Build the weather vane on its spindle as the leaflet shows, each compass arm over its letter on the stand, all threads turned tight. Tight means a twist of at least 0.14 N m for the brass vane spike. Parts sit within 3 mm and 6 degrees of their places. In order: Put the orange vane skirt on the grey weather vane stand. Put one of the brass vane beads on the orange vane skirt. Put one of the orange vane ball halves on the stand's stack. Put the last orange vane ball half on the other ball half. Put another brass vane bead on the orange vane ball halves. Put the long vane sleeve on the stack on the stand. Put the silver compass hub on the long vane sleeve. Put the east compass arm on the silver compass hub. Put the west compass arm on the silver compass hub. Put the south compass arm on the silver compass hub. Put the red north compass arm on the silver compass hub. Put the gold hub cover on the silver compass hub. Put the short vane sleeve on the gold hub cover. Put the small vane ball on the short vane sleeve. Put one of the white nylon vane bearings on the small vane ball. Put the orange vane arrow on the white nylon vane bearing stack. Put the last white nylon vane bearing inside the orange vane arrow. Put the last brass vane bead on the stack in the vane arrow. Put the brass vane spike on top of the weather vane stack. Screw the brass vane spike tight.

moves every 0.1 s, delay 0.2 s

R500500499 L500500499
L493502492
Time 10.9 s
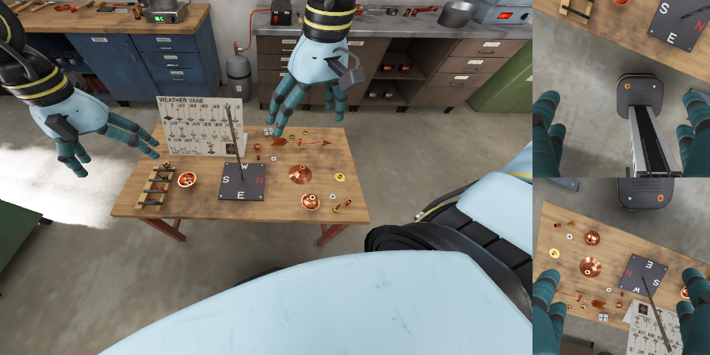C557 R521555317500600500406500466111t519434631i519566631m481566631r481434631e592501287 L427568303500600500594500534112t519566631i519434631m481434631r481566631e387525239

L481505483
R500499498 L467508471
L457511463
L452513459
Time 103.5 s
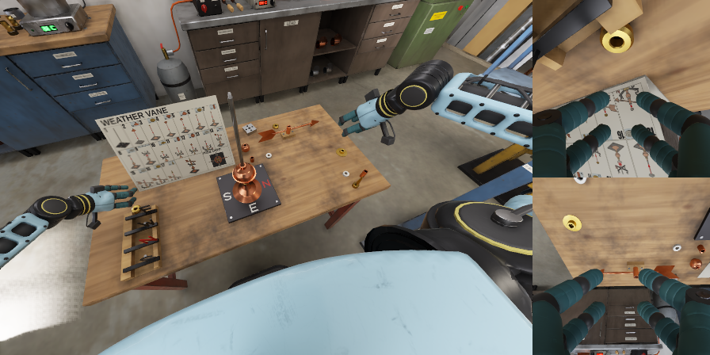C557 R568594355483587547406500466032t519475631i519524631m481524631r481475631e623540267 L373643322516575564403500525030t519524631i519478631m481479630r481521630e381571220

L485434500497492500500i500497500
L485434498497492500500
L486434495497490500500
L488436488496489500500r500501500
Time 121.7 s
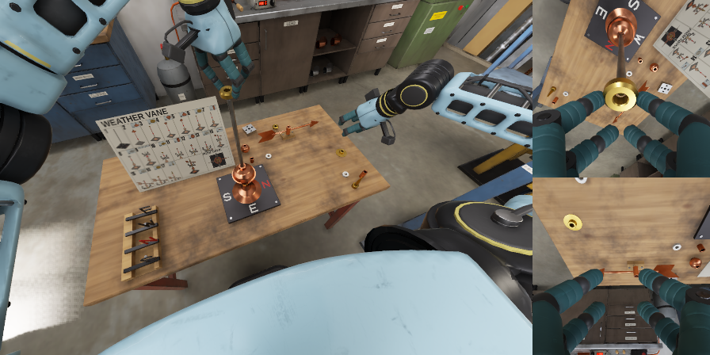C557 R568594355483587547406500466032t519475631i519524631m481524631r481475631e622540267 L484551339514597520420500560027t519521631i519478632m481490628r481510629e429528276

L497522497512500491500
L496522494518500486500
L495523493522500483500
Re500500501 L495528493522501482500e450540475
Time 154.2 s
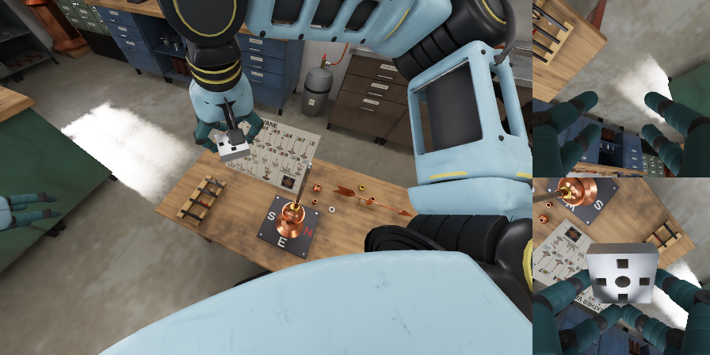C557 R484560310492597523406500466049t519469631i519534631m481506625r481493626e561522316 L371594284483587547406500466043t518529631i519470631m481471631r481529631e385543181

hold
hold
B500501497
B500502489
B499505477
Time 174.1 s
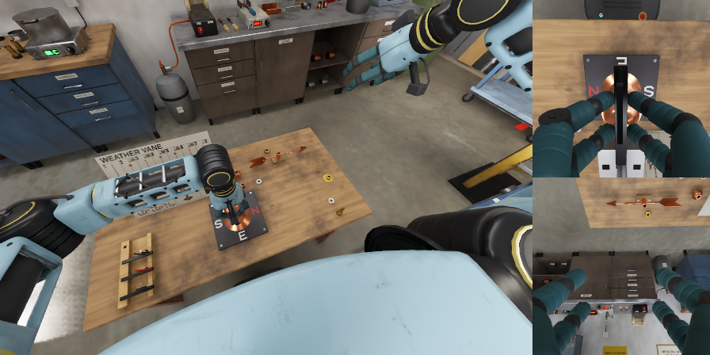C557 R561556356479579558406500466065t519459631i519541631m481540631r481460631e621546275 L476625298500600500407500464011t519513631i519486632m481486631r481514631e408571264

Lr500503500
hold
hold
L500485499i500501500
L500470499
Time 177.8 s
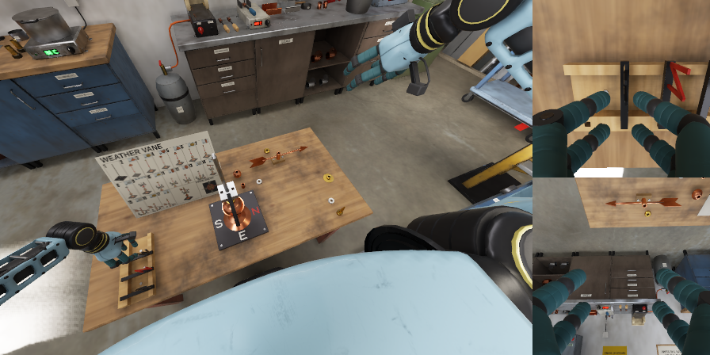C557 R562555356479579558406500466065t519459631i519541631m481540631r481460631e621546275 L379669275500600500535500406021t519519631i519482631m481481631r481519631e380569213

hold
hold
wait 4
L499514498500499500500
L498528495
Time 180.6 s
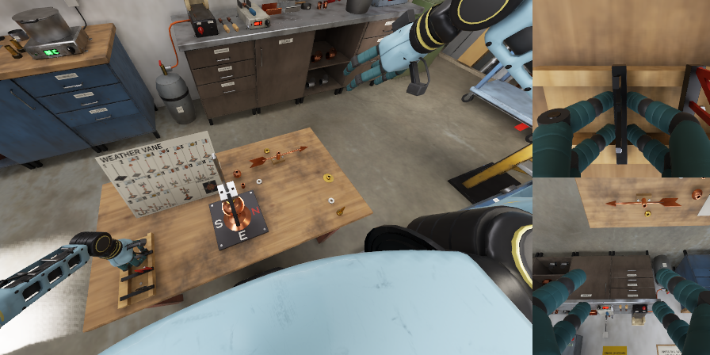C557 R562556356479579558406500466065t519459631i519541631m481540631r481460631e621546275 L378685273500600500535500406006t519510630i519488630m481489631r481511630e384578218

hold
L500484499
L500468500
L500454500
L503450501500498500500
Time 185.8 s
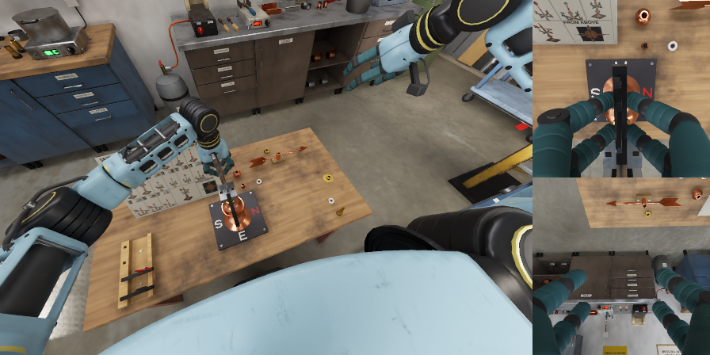C557 R561556356479579558406500466065t519459631i519541631m481540631r481460631e621546274 L463620332498600505594500533006t519510630i519488630m481489630r481511630e417572269

L499506500499500499500
L499506500498500499500
L499506499497500499500
L499506499
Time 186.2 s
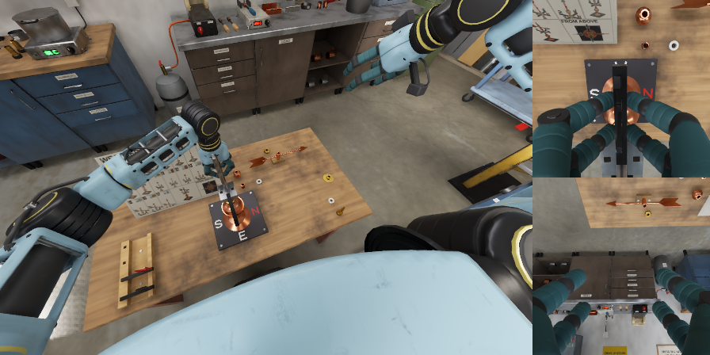C557 R561556356479579558406500466065t519459631i519541631m481540631r481460631e621546274 L463622333498600505594500533006t519510630i519488630m481489630r481511630e417572269

L499506500498500499500
L499505500498500499500t500487494i500523487m500523487r500478488
Lt500495499i500508497m500508497r500492497
L499501499t500501500i500499500m500499500r500501500
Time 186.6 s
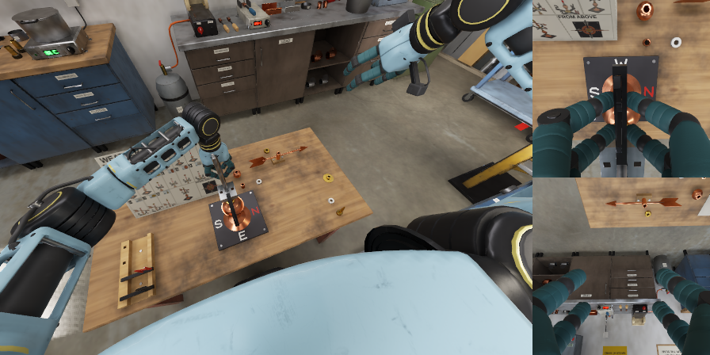C557 R561556356479579558406500466065t519459631i519541631m481540631r481460631e621546274 L463624333499600502594500533006t519510630i519488630m481489630r481511630e418572270

Lt500503500i500497500m500497500r500503500
Lt500505500i500495500m500495500r500505500
Lt500507500i500494500m500494500r500506500
Li500496500
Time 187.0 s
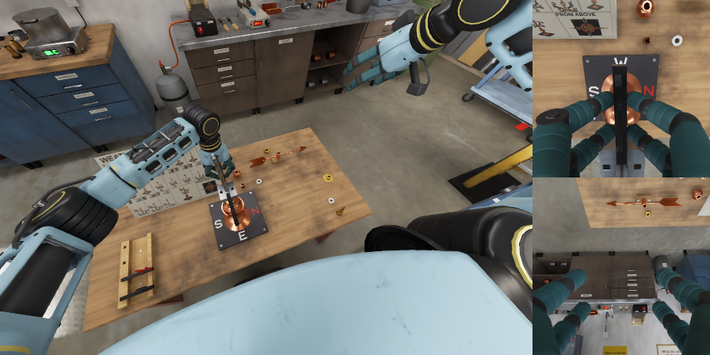C557 R561556356479579558406500466065t519459631i519541631m481540631r481460631e621546275 L463625333500600500594500533010t519512631i519486631m481487631r481513631e419573270

Lt500503500i500498500m500497500r500502500
Lr500501500
hold
hold
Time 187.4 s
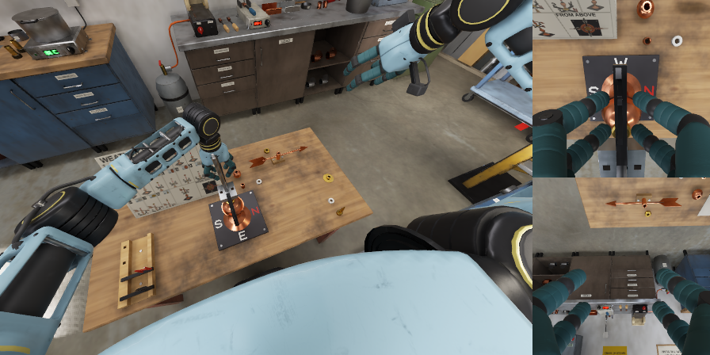C557 R561556356479579558406500466065t519459631i519541631m481540631r481460631e621546274 L463625333500600500594500533021t519519631i519481631m481482631r481518631e419573270

L499485499
L499469499
L499456498
L496452497500501500500
L483459490500506500500
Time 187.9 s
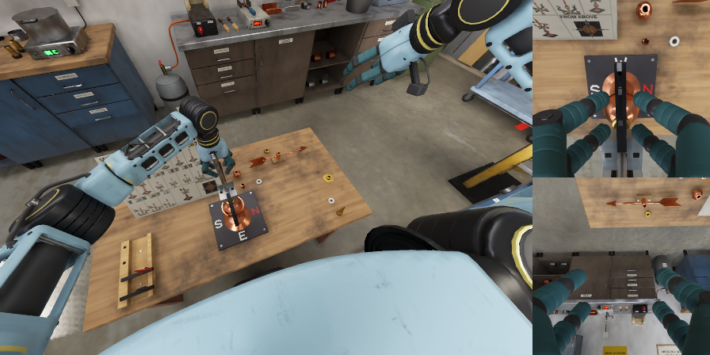C557 R561556356479579558406500466065t519459631i519541631m481540631r481460631e621546274 L463619333500600500594500533021t519519631i519481631m481481631r481519631e418571270

L468469482500511500500e470487488
L454482474499516500500
L448492468499520500500
L447502463499522500500
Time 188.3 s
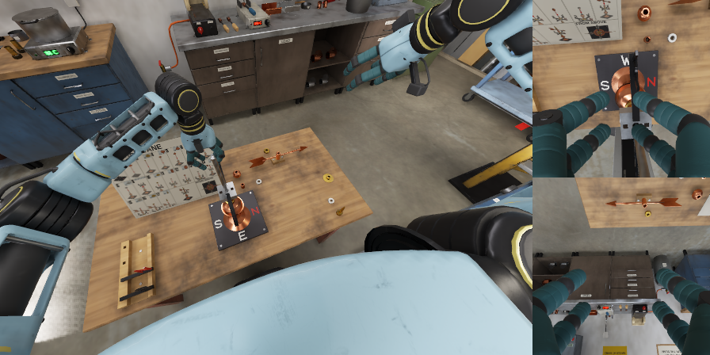C557 R561556356479579558406500466065t519459631i519541631m481540631r481460631e620546274 L456605329500600501597500525021t519519631i519481631m481481631r481519631e412566269

L449508460499522500500
L453514458499523500500
L456519456499523500500
L461524454499523500500
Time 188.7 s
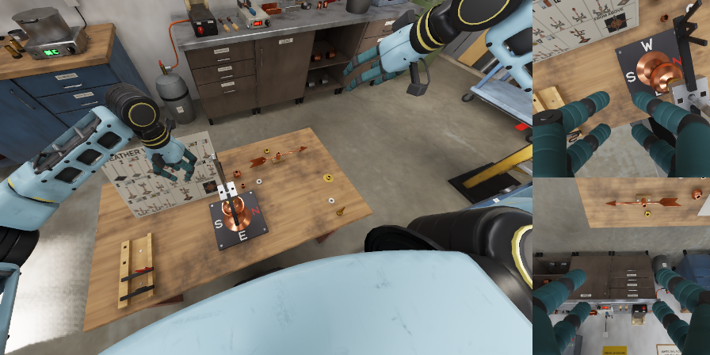C557 R562556356479579558406500466065t519459631i519541631m481540631r481460631e621546274 L438606317500600502600500499021t519519631i519481631m481481631r481519631e397566256

L464528453499522501500
L467531452499522501500
L469533452499522500500
L471534452499521500500
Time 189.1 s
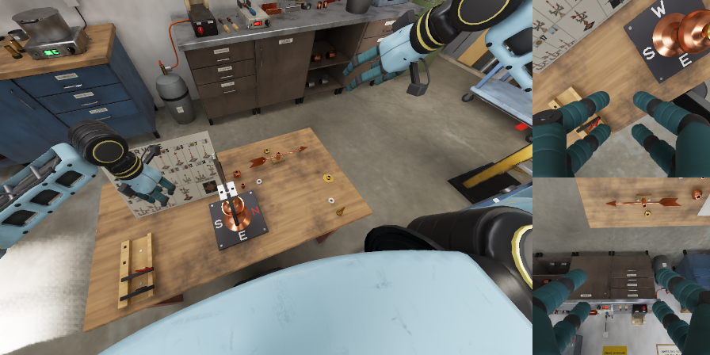C557 R562556356479579558406500466065t519459631i519541631m481540631r481460631e621546274 L424615301500600502596501471021t519519631i519481631m481481631r481519631e385568238

L471534453499521500500
L471534453499521500500
L471533454499522500500
L471533454499522500500
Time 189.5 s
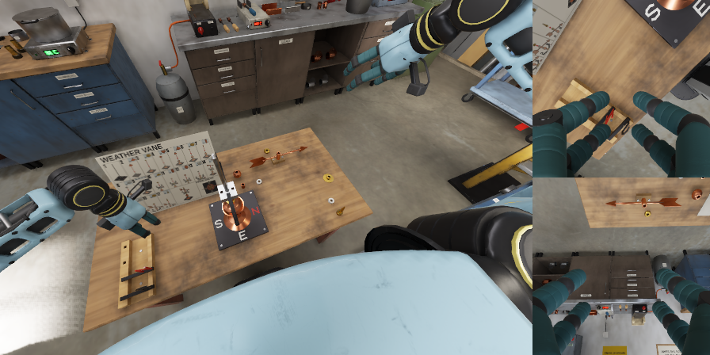C557 R562556356479579558406500466065t519459631i519541631m481540631r481460631e621546275 L414627285500600501585501447021t519519631i519481631m481481631r481519631e379565219

L472534453499522500500
L472534453500521500500
L472534453500521500500
L472535454500521500500
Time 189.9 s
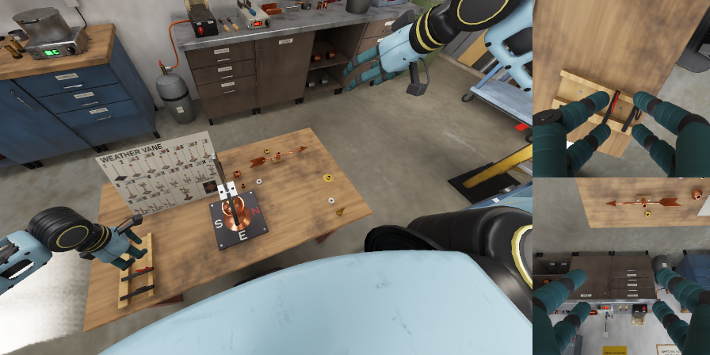C557 R562556356479579558406500466065t519459631i519541631m481540631r481460631e621546275 L403639268500600500567500426021t519519631i519481631m481481631r481519631e378558203

L473537456500521500500
L477542462500518500500
L482546469500515500500
L489544480500509501500
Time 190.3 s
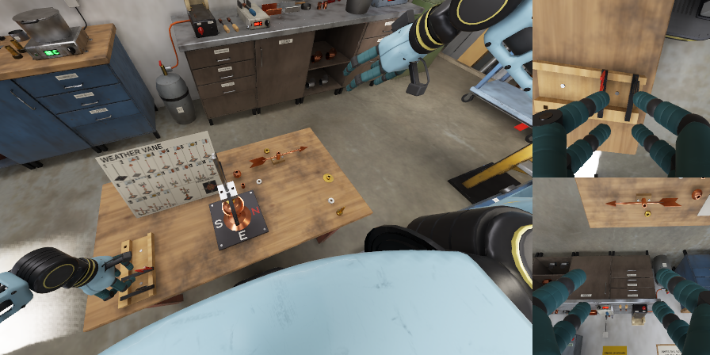C557 R561556356479579558406500466065t519459631i519541631m481540631r481460631e621546275 L394653253500600500546500411021t519519631i519481631m481481631r481519631e379552194

L494536489500505501500
L498522495
hold
hold
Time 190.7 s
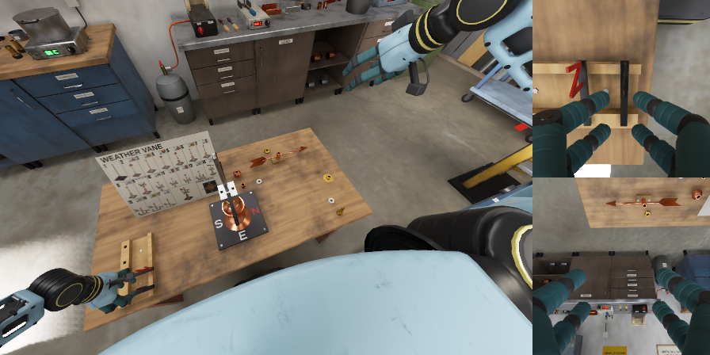C557 R562556357479579558406500466065t519459631i519541631m481540631r481460631e621546275 L390668246500600500535500406021t519519631i519481631m481481631r481519631e379556195

hold
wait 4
L501500500
hold
hold
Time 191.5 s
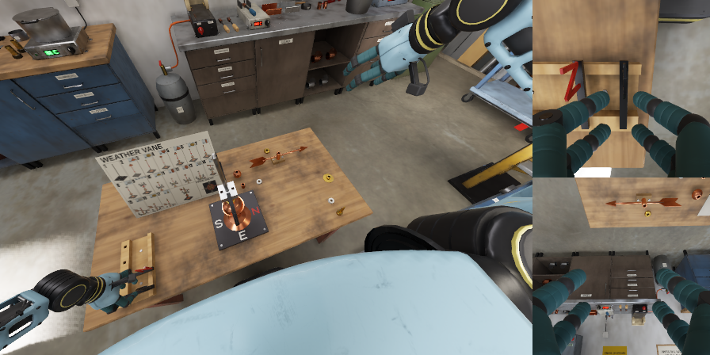C557 R562556356479579558406500466065t519459631i519541631m481540631r481460631e621546275 L390669246500600500535500406021t519519631i519481631m481481631r481519631e379557195

L500499500
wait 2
L499514498
L498528496
L498536495
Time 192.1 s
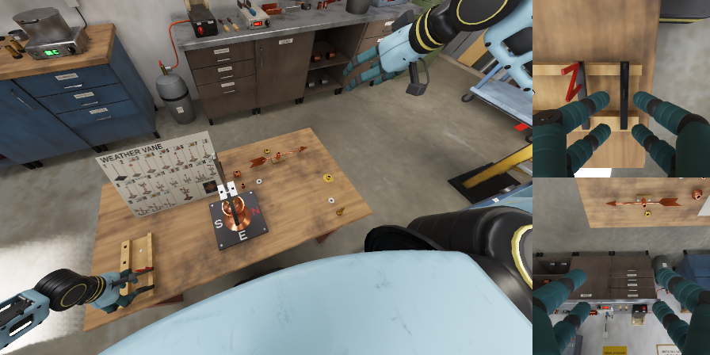C557 R561556356479579558406500466065t519459631i519541631m481540631r481460631e621546275 L390669246500600500535500406021t519519631i519481631m481481631r481519631e379557196

L498534495e502520513
L499528496
L499520498
L500511499
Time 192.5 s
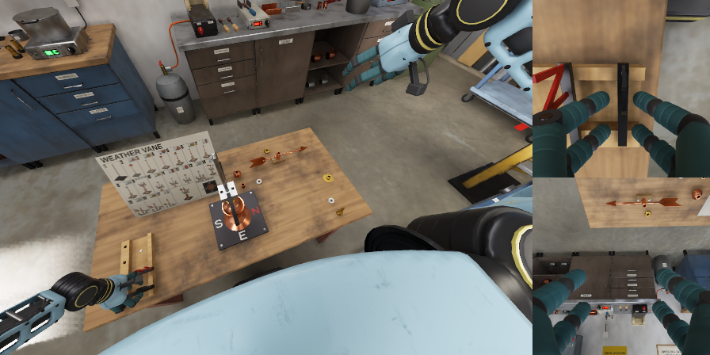C557 R561556356479579558406500466065t519459631i519541631m481540631r481460631e621546275 L389680245500600500535500406021t519519631i519481631m481481631r481519631e380564199

hold
hold
Lt500495500i500504500m500504500r500496500
hold
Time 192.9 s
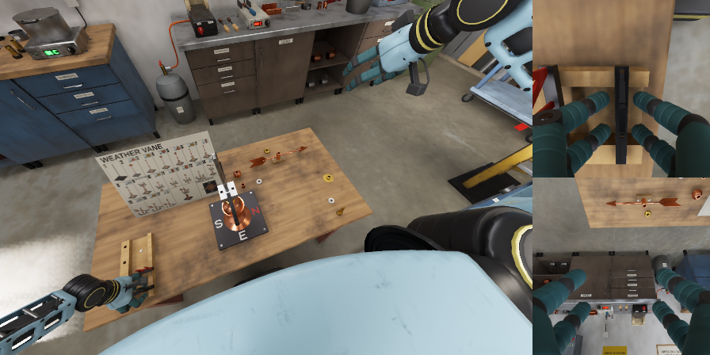C557 R562556356479579558406500466065t519459631i519541631m481540631r481460631e621546275 L389685245500600500535500406021t519519631i519481631m481481631r481519631e380568201

Lm500504500r500496500
Lt500495500i500504500m500504500r500496500
Lt500495500i500504500m500504500r500496500
L500500499t500495500m500504500r500496500
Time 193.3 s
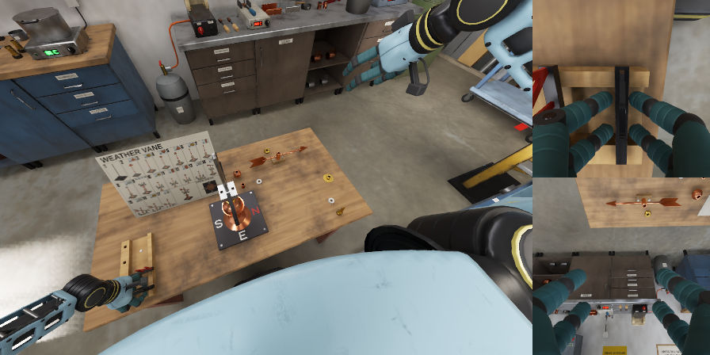C557 R562556356479579558406500466065t519459631i519541631m481540631r481460631e621546275 L389685245500600500535500406013t519514631i519485631m481485631r481515631e380568201

Lt500501500i500499500m500499500r500496500
Lt500495498i500506498m500506498r500494498
Lt500488494i500518492m500518492r500483492
Lt500480490i500529484m500529484r500474485
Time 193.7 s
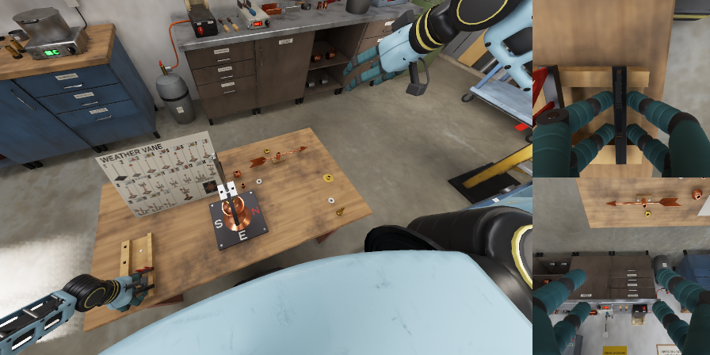C557 R561556356479579558406500466065t519459631i519541631m481540631r481460631e621546275 L389685245500600500535500406010t519512631i519485631m481486631r481512631e380568201

Lt500480489i500530482m500530482r500472483
hold
hold
L500484500
L501468500
